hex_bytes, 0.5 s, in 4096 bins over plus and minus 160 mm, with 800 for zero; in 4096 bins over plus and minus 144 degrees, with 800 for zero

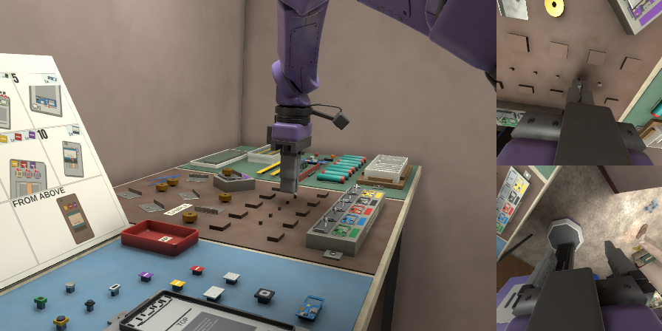R 509 -56 792, 0 100 0, 85 0 52, 94. L 87 215 827, 0 100 0, 41 0 91, 7. Base. Camera 252, 1 21 98, 100 -3 0

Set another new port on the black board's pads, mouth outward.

8008008008008008000003E78197438007FE800EFE800800800
